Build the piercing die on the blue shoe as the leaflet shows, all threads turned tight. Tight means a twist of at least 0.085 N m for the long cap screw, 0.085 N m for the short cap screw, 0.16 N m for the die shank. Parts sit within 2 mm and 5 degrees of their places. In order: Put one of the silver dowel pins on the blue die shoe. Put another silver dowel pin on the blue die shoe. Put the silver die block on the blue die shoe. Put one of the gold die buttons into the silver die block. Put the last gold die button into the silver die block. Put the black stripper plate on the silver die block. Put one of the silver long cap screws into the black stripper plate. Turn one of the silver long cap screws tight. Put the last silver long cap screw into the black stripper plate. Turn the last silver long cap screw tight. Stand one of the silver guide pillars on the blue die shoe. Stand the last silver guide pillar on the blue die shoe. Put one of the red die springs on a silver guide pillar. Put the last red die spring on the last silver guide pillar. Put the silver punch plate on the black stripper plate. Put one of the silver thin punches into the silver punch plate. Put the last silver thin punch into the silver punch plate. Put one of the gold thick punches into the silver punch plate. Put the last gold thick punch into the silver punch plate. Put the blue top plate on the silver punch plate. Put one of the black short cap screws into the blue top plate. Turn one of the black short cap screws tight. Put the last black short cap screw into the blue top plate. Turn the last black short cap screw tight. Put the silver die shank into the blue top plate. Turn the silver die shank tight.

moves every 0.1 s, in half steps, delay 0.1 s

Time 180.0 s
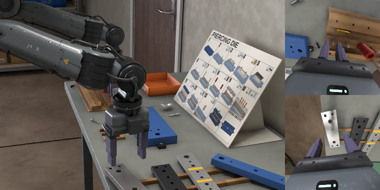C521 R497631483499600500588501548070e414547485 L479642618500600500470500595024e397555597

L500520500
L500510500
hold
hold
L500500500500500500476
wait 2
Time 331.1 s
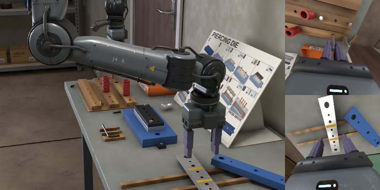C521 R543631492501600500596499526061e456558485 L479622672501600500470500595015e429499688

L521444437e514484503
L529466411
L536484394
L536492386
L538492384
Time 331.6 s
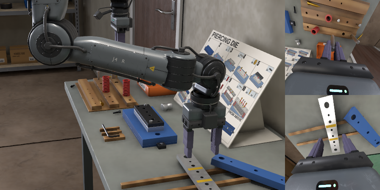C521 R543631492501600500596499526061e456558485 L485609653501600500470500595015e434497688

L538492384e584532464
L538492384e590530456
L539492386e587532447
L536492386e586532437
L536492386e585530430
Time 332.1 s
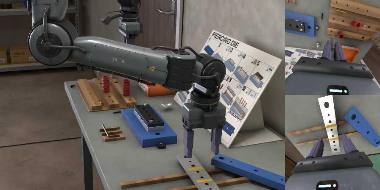C521 R543631492501600500596499526061e456559485 L495607621501600500470500595015e457507677

L538492384e583528422
L539490386e577524413
L539490386e572518407
L538492384e578500401
L538492384e574490397
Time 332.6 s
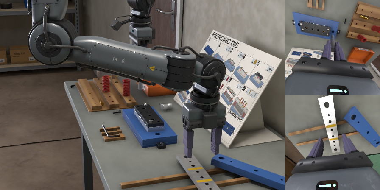C521 R544631492501600500596499526061e456558485 L505605589501600500470500595015e478514654

L538490387e557496393
L536494388e540508393
L533506397
L528520412
L523538436
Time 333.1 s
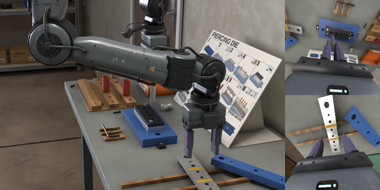C521 R543631492501600500596499526061e456559485 L515604559500600500470500595015e492514625

L513554458
L507560478
L503558492
L501544499500500497500
L501528501
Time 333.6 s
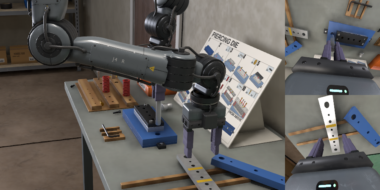C521 R543631492501600500596499526061e456559485 L518618548500600500470500595015e491520610

L500514503
hold
hold
hold
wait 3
L500506497e493510495
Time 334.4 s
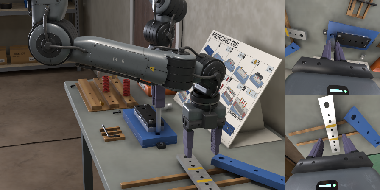C521 R543631492501600500596499526061e456559485 L518622548501600500470500595015e490522609

L500512497e488516492
L500510497e489514494
L501506499e493510498
L500506500
L500506500
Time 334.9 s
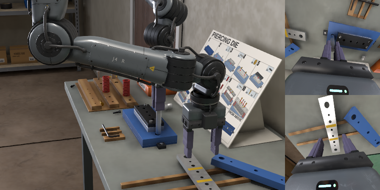C521 R543631492501600500596499526061e456558485 L518624547501600500470500595015e488525608

hold
hold
L499502501
L499498501
hold
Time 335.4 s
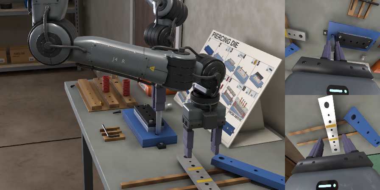C521 R544631492501600500596499526061e456558485 L518624547501600500470500595015e488525608

L499502499
L499504499
L499506499
hold
hold
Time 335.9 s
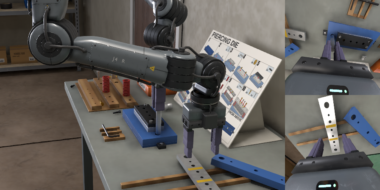C521 R544631492501600500596499526061e456558485 L518624548501600501470500595015e487525608

L499502499
L499498499
hold
L501502499
L503504500
L501506501
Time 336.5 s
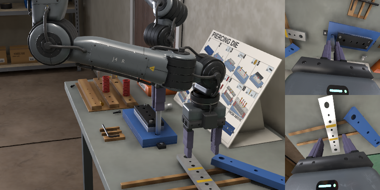C521 R543631492501600500596499526061e456558485 L518624547501600500470500595015e487525608

L500506500500500500500
hold
hold
L500502500
L500498500
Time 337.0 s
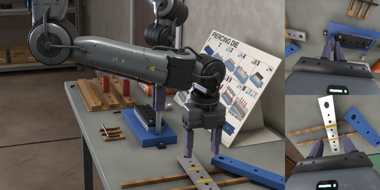C521 R544631492501600500596499526061e456558485 L518624547501600500470500595015e488525607

L500500503
hold
L500504503
L500506500
hold
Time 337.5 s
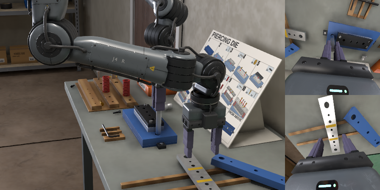C521 R544631492501600500596499526061e456558485 L518624548501600500470500595015e487525608

hold
L499502501
L499498501
L500500500
L503502500
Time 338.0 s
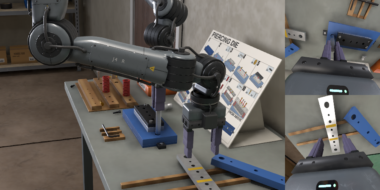C521 R543631492501600500596499526061e456558485 L518624548501600500470500595015e487525608

L501504499
L501506499
hold
hold
L500502500
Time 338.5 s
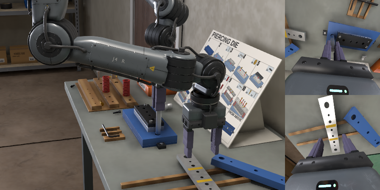C521 R543631492501600500596499526061e456558485 L518624548500600501470499595015e487525607

L500498500
L501496499
L503492500
hold
hold
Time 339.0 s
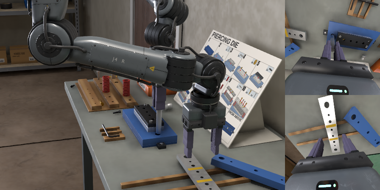C521 R543631492501600500596499526061e456558485 L519623548501600500470500595015e488525608

hold
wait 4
L496502498
L493504495
L494506497
L499504499
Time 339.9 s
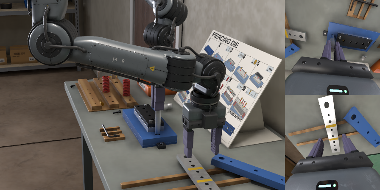C521 R543631492501600500596499526061e456558485 L518624547501600500470500595015e487525608

L501504501
hold
L500502500
hold
hold
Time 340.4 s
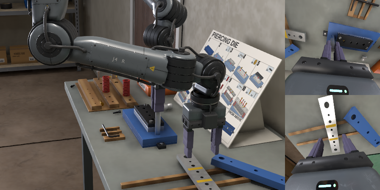C521 R544631492501600500596499526061e456558485 L518625547501600500470500595015e487526608

hold
L500512500
L500524500
L499520499
L500510500
L500504500
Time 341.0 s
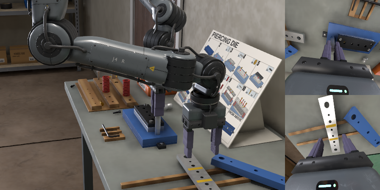C521 R543631492501600500596499526061e456558485 L518629547501600500470500595015e486527606

hold
hold
L500502500500500500510
L500502500500500500509
hold
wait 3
